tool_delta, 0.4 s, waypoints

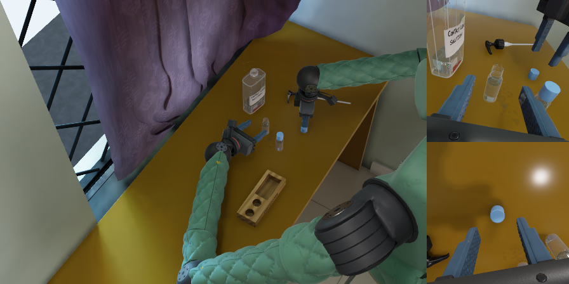R 233 1783 1335, 0 100 0, -16 0 -99, 48. L 57 1772 1287, 62 31 72, 76 0 -65, 58. Base. Camera 1860, -4 82 57, 100 5 0

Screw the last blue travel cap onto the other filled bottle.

R500499500500500395500 L499500500500500500500 B500500500
